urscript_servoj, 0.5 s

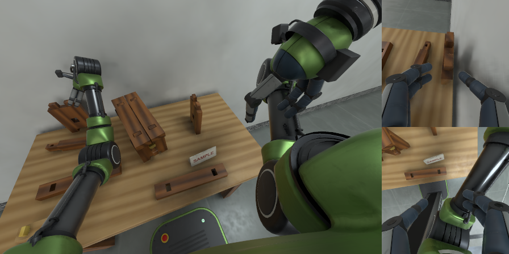R joints 34 87 138 -37 110 38, 234 -245 1190, 4 0 -100, -8 -100 0, 66, tips 0 -42 145, 12 41 147, -12 41 147. L joints -5 56 72 -35 -83 158, 778 321 962, 0 68 -73, 100 0 -1, 50, tips 0 34 145, 12 -33 147, -12 -33 147. Torso joints 383. Base. Camera 106 -28 1384, 59 -22 -78, -35 -94 0
servoj([0.6020, 1.5169, 2.4004, -0.6539, 1.9192, 0.6583]) # right
rq_move(121) # right
set_thumb([0.000, -0.042, 0.145]) # right
set_index([0.012, 0.041, 0.147]) # right
set_middle([-0.012, 0.041, 0.147]) # right
servoj([-0.0817, 0.9785, 1.2511, -0.6139, -1.4403, 2.7556]) # left
rq_move(154) # left
set_thumb([0.000, 0.034, 0.145]) # left
set_index([0.012, -0.033, 0.147]) # left
set_middle([-0.012, -0.033, 0.147]) # left
set_torso([0.383])
set_base([0.000, 0.000, 0.0000])

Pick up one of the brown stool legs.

set_thumb([0.000, -0.043, 0.145]) # right
servoj([-0.0059, 0.9027, 1.2405, -0.5682, -1.3315, 2.7519]) # left
rq_move(153) # left
set_thumb([0.000, 0.035, 0.145]) # left
set_base([0.000, 0.000, -0.0006])
